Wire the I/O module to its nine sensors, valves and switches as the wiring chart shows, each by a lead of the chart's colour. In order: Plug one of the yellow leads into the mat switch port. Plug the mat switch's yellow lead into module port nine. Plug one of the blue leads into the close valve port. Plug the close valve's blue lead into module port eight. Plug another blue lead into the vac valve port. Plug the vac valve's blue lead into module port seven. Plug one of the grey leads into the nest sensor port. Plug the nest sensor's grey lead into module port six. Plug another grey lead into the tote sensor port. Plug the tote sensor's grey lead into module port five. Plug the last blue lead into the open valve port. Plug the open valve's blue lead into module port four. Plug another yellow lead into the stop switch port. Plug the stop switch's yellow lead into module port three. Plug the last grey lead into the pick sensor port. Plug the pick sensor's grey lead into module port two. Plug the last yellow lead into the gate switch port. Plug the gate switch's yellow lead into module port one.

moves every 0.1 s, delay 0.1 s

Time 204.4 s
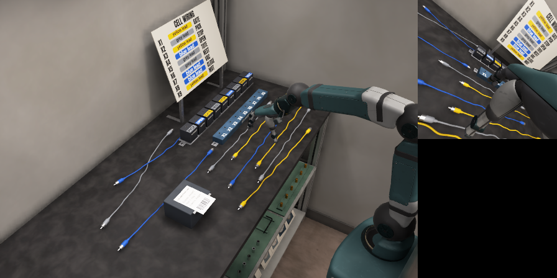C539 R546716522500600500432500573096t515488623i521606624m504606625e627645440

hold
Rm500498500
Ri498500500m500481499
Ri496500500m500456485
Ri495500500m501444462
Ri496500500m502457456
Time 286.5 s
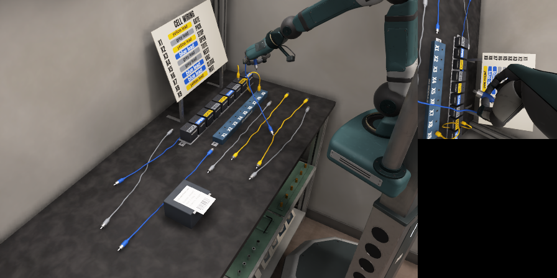C539 R539684590502578563401508493002t518533606i519555608m507546562e620588520

R476540544515497505500
R476540544515497505500
R476540543515498505500
R477540542514498504500
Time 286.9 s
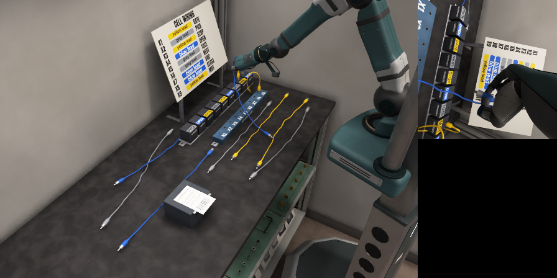C539 R530699607495566575400503491002t518534606i519555608m507546562e607596533

R478539539514498503500
R481536534512499503500
R484534529509499502500
R488531522506500501500
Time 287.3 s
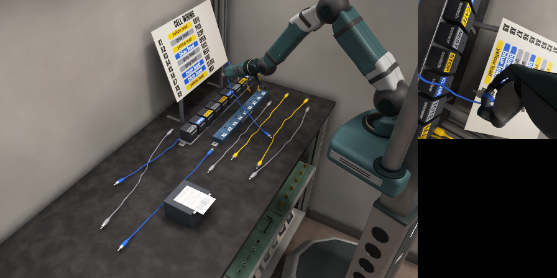C539 R520716626491549586401501489002t518534606i519555608m507546562e591618550

R492528516504500501500
R494526512
R495524510
R497516506500500500500t499507494i502487492
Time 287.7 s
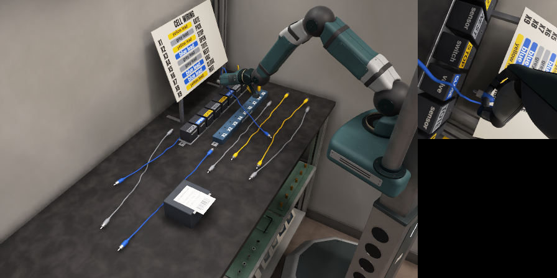C539 R516728633491545589401500489002t518534606i519555609m507546562e587630556

Rt499503496i502490495
R500500499500500501500t498501496i501491495
hold
R500500500t499502496i500492495
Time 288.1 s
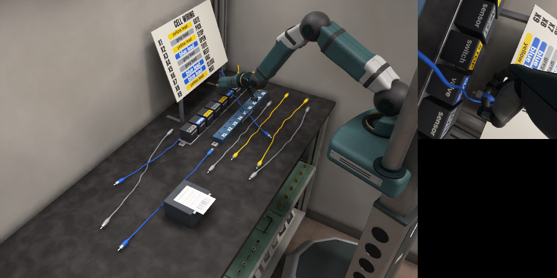C539 R516731634491545589401500489003t517533606i520555609m507546562e586632556

hold
hold
hold
R497505501
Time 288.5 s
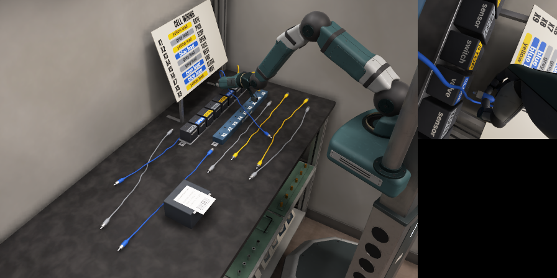C539 R516731633491545589401500490004t516532606i520555608m507546562e586632556

R495510501
R496511501
R498507500
R501505498
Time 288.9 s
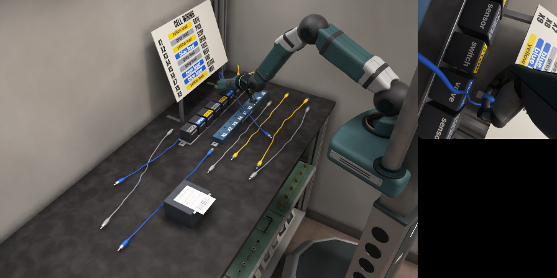C539 R514734634490545589401500489004t516532606i520555608m507546562e585635557

R503503498
Rt501505497i501491496
Rt501507496i501490494
Rt501508495i502488493
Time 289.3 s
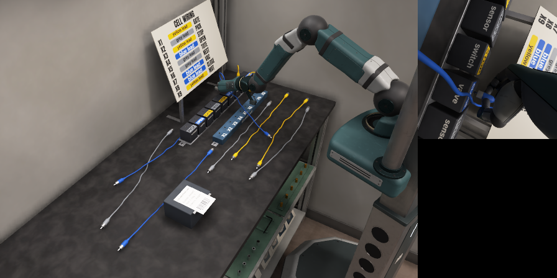C539 R515735634490545589401499489003t516532606i519555608m507546562e585635557

R501502499t501509494i502486491
Rt502511492i504484489
Ri504483489
R501502499
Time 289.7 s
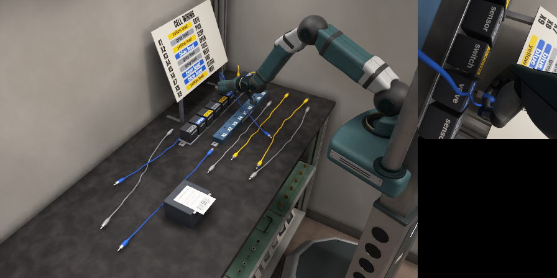C539 R515735633490545589401499489002t517533606i519555608m507546562e585635557

R502502498
R502506498
R502510499
R501513499
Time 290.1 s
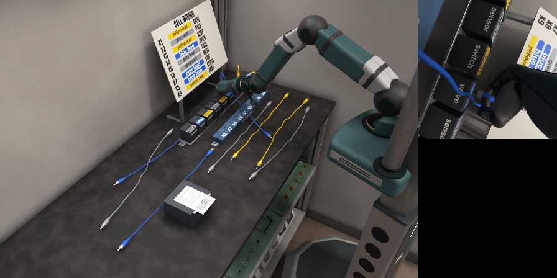C539 R515735633490545589401499489002t517534606i518556609m507546562e585636558

R501514499
R502513499
hold
R501505499
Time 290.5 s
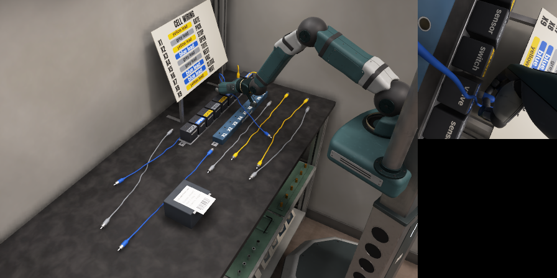C539 R515737633490545589401499489002t516534606i518556609m507546562e584637558

R501500499
hold
R501500499
hold
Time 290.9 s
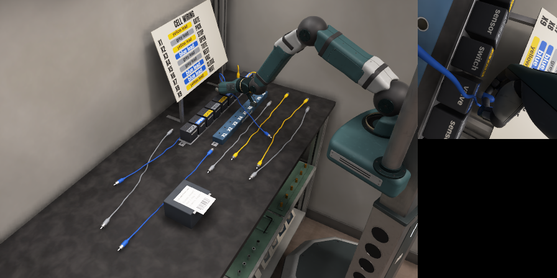C539 R515737633490545589401499489002t517534606i518556609m507546562e585636558

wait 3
Rt501510494i503486490
Rt500504498i501494497
Rt500499500i500501500
R501501500t500496501i499503500
Rt500494501i499504500
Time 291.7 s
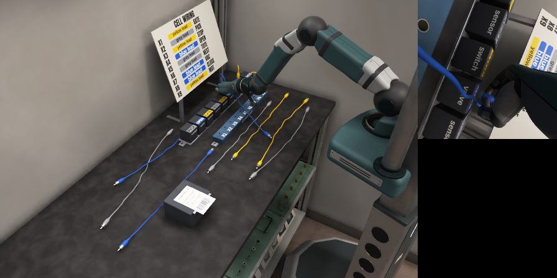C539 R516737633490545589401499489004t517533607i518557609m507546562e585636557

Rt499489499i498514498m500499505
Rt500492499i499514498m500498507
Rt500497499i499508499m500500507
R500499499i500501500m500500506
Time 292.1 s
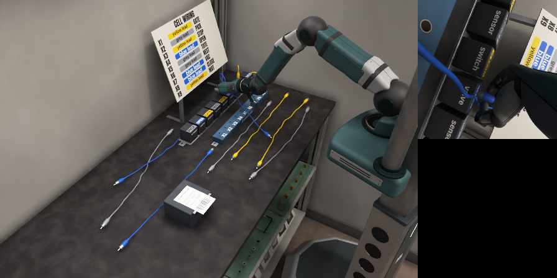C539 R516737633490545589401500489019t517523606i517570607m507544567e585636558

R501494488500499500500t500502500m500500505
R502487475500497500500m499499504
R503476466500496500500
R504467462499496500500
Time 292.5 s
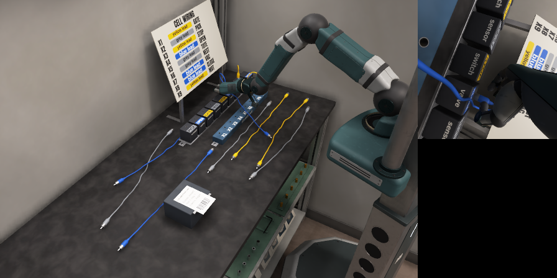C539 R516733626488545588401500486017t517525606i517569608m506544573e586628553

R507459462492499500500m500500501
R510456465484503501500
R511462473477508502500
R510472483473512502500
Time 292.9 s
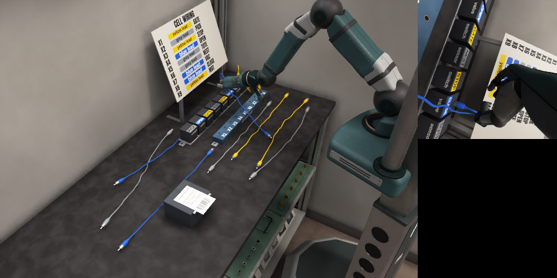C539 R520716610487558580401496487017t517525606i517569608m506544574e594609541

R510481489471515501500
R510486491471517501500
R510490491473518501500
R510495491474519500500
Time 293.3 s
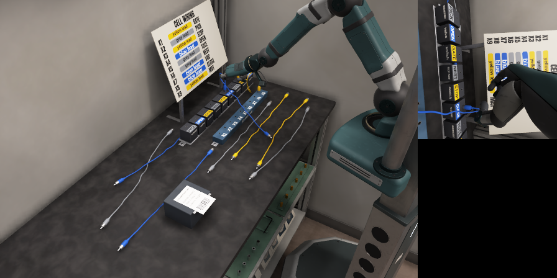C539 R524710603501586551401494512017t517525606i517569608m506544574e601601537

R509499491475520499500
R510502491476522498500
R510502491477523498500
R510503492478523497500
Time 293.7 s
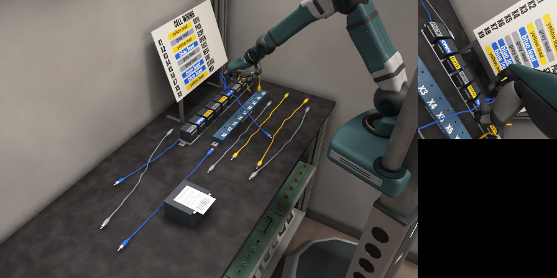C539 R529710598513598515410505543017t517525606i517569608m506544574e602601537

R511504492479524496500
R511505491480525495500
R511504491482525494500
R511504491483526494500
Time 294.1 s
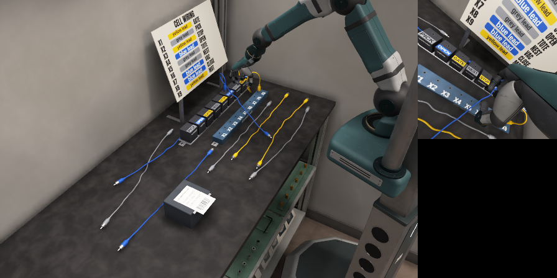C539 R534712593518596479431527567017t517525606i517569608m506544574e601603539

R511505491484527493500
R512505490485527491500
R512505490486527490500
R512505490487527489500
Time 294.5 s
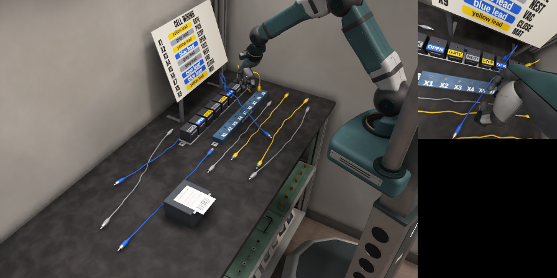C539 R539713587514586451466551579017t517525606i517569608m506544574e599605542

R512505490488527488500
R512505489489526487500
R512505488490526486500
R512505488492527485500
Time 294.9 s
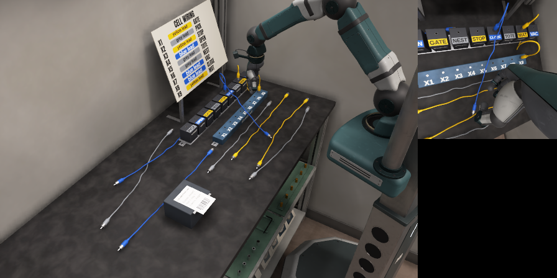C539 R544715582505574433509566574017t517525606i517569608m506544574e597609545

R512505488493526483500
R512505487494525482500
R512505486495525481500
R512506486496524479500
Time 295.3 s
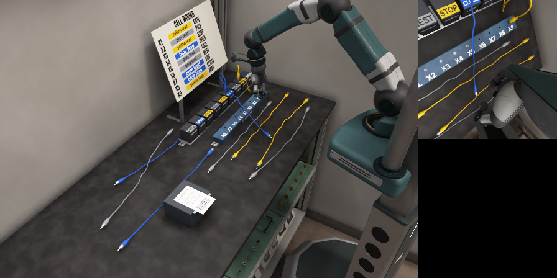C539 R549717576495568427552565556017t517525606i517569608m506544574e594613547

R511511486498523478500
R511518486499522477500
R510525486500520478500
R510532487501517478500
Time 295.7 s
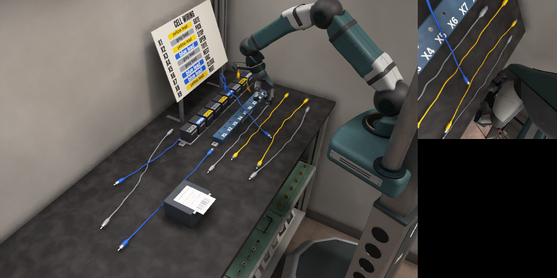C539 R553721571492568427582546534017t517525606i517569608m506544574e590618549

R509535488502515479500
R508535489502513481500
R507534490503511482500
R506533491503510482500
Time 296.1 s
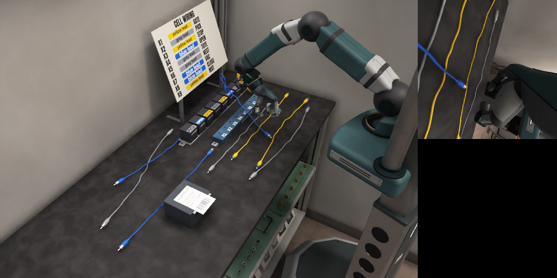C539 R558738566498572431598514512017t517525606i517569608m506544574e581635553

R504522494502506488500
R502508497501502496500
hold
hold
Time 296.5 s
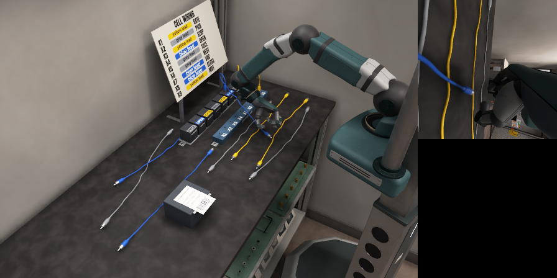C539 R560745564503574433600500505017t517525606i517569608m506544574e579642554

R499513503
R499526505500501500500
R500528504
R500522502
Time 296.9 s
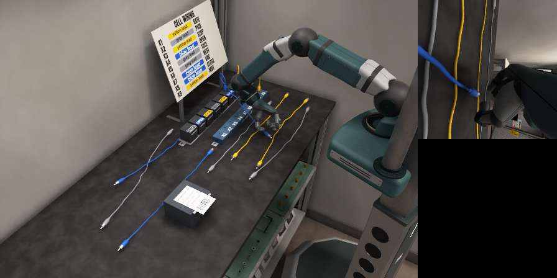C539 R559752565503574433600500504017t517525606i517569608m506544574e578649556

R500512500
hold
R500502500
hold
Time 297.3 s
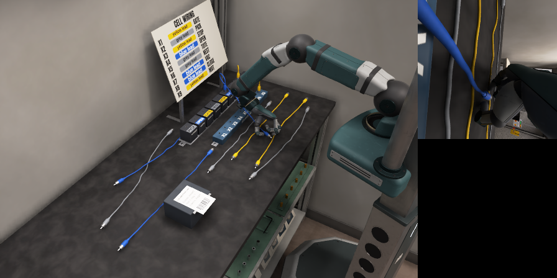C539 R559756565503574433600500504017t517525606i517570607m506544574e577651556

Ri500499501
hold
Rt501505500i501495501
hold
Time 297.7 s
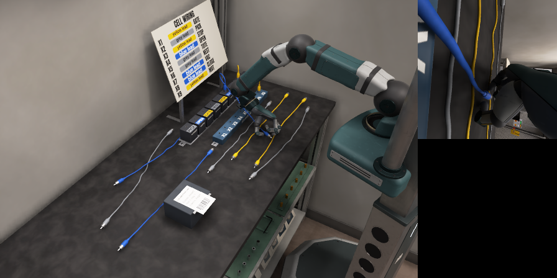C539 R559756565503574433600499504017t517525606i517570607m506544574e577651556

Ri500498500
Ri500501500
hold
Rt500501500
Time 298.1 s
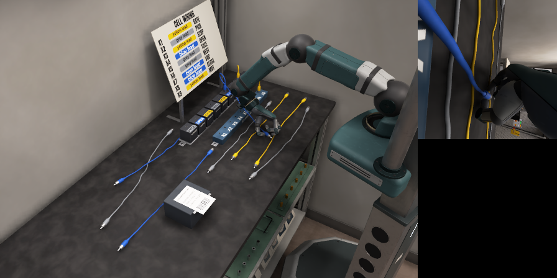C539 R559756565503574433600499504011t518530606i517569607m506544574e577651556

Rt500499499i501497499m500500499
Rt500497500i500499500m501500500
Rt500502500i501496500m501500500
Ri500496501m500500501
hold
Ri500501500
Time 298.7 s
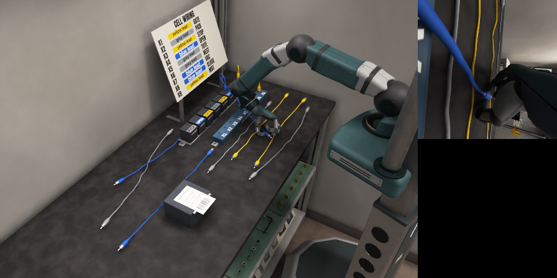C539 R559756565503574433600499504009t517531606i517567608m507544574e577651556

hold
Rt500498500i500498499
Rt501504498i502491498m500500498
Rt502510495i503485494m500500497
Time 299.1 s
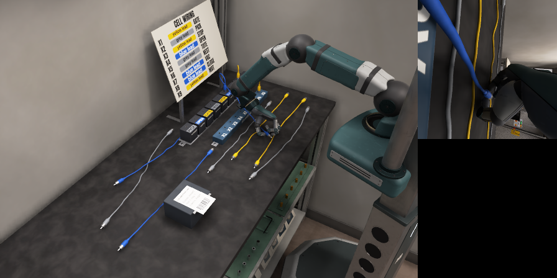C539 R559756565503574433600500504008t517532606i517568607m506544575e577651556

R500498500t502515493i503483492m500500497
R500492500t501513494i502486494m500500497
R500484500t501513494i502487494m500500497
R501474500t501509496i502490496m500500497
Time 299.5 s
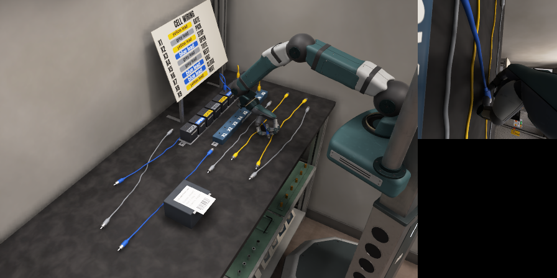C539 R559754565503574433600500504002t518536605i518561607m506544571e578648556

R500471500t500504497i501494497m500500497
R500482500i501495497m500500497
Rm500500497
Rt500506497i501493497m500500497
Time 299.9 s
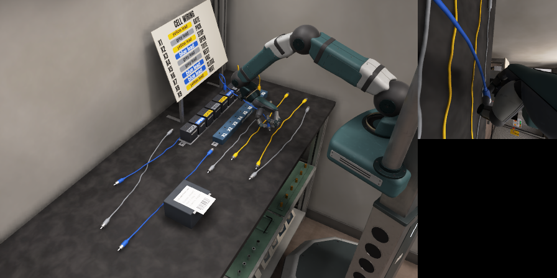C539 R559745565502574433600500504002t518535605i518561607m506544567e579642555

hold
R500495500t500506498m500501497
R500482501500499502500
R501467501499497506500
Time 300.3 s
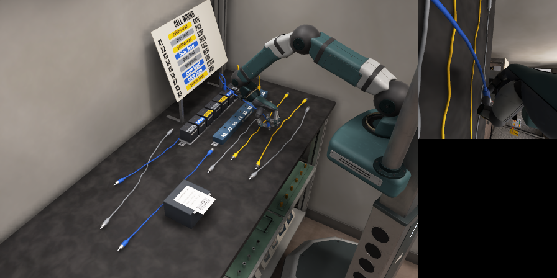C539 R559744565502574433600500504002t518535605i518560607m506544564e580640554

R502454503497494513500t500507497i501492497
R503447505496490519500t501509496i502491496
R503446506496486523500t501511495i502489494
R504451506496483525500t501513494i503488493
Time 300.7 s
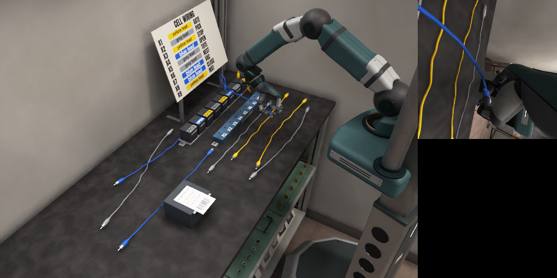C539 R560724567494571430596522515002t518535606i518560608m506545563e590619549

R503464506498481524500t501514492i503486491
R502478507499480523500t501516491i503484490
R502491507500478522500
R502499506502477522500
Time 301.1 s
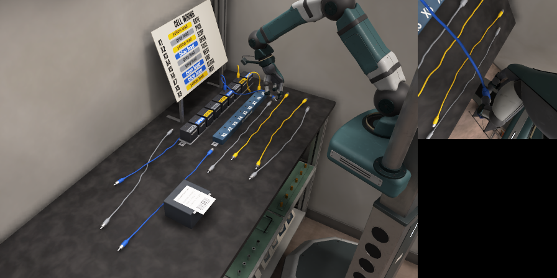C539 R561710569490566426578551536002t519536606i519560608m506545563e598608545

R502502506504477521500
R501503506505476519500
R501503505506475518500
R501503505507474517500
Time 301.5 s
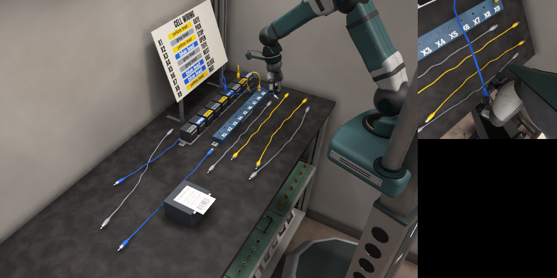C539 R562711572498568427537569563002t519536606i519560608m506545563e606600540

R502503504509474515500
R502503504510474514500
R501503505511474512500
R501503504512473511500
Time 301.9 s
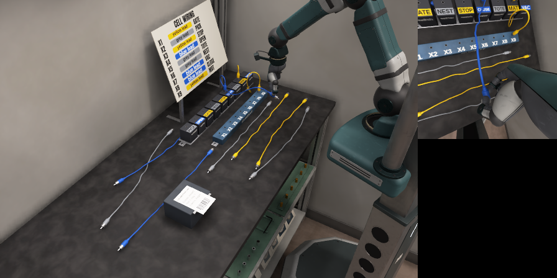C539 R563713574509578438494563577002t519536606i519560608m506545563e611596536

R501503503513473510500
R502503503514473509500
R502503503515474508500
R502503503516474506500
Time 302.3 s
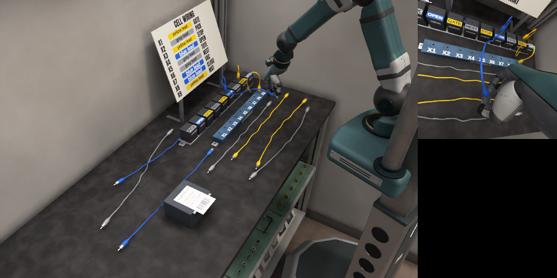C539 R564714577517588456458547578001t519536606i519560608m506545563e614593533

R502503503517474505500
R502504502518475504500
R502505501519475503500
R503508501520476502500
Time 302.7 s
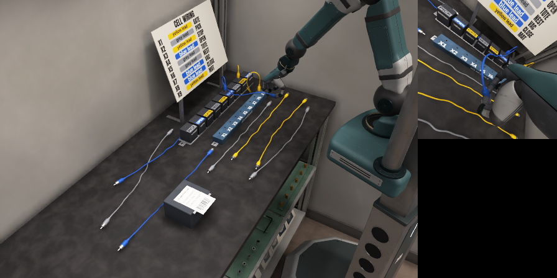C539 R565717579520598492424521562002t519536606i519560608m506545563e617591528

R503515502521477501500t502515491
R503523502521477500500t502514492i503486491
R503535502522478499500t501513493i502486492
R502544502523479499500t501514492i503486491
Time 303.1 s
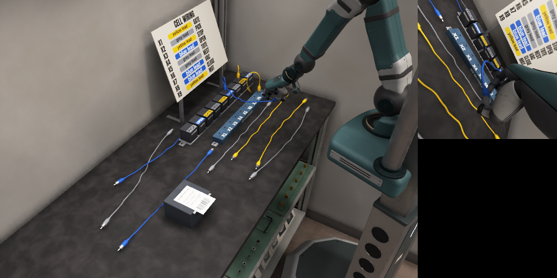C539 R566724582516595528407505535002t520536606i518560608m506545563e612595534

R502550502523481499500i503487492
R503551501521484498500t501515491i503485491
R503545500515489499500t501516490i503484490
R501536500509494500500
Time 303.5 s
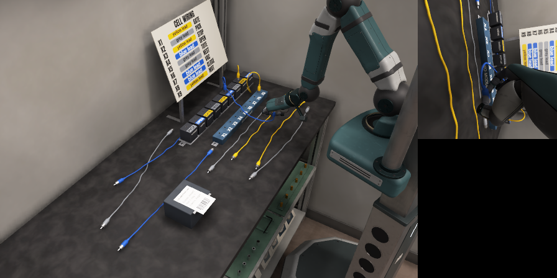C539 R567742584508582557401501513001t520536606i520560608m506545563e599609546

R500528500505497500500t501515491i502485491
R500522500t500513493i503487493
R500512500500500500500t500509496i502491496m500501499
Rt499508496i501492496
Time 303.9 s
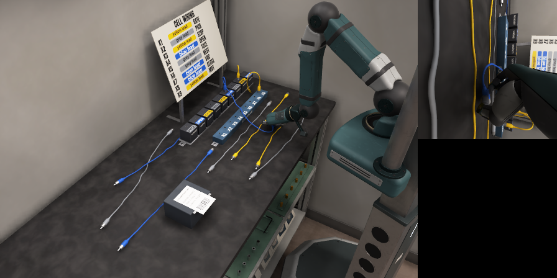C539 R567756584505576564400500507001t520536606i520560608m506545563e590625555

hold
hold
Rt500508496m500499501
Rt500505497i501495497
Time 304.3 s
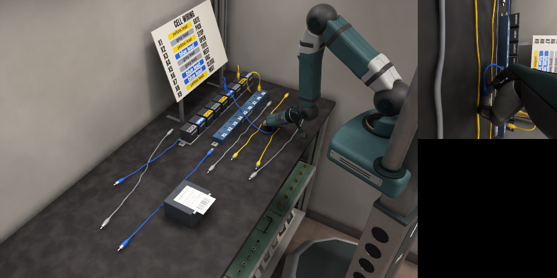C539 R567756584505577564400500507002t519536606i518560608m506546562e590625555

Rt500501499i500499499m500501500
R500496500t500498500i500502500m500501499
R500483500500500499500t500496500i499504500
R500468500499498497500t499493500i499507500m500499501
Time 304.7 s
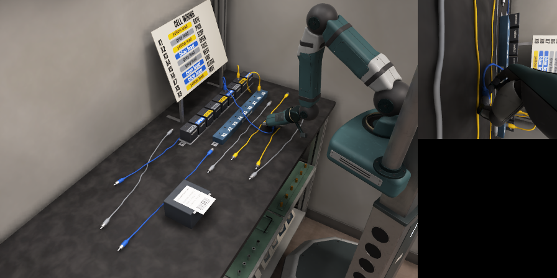C539 R567754584505577564400500507004t519534606i518561608m506546562e591621553

R499456499499497494500t499491500i499508500m500499505
R498449499498495491500t498493501m500500507
R498443499497493488500t499496500i500503500m500498508
R498440499497491486500m500499507
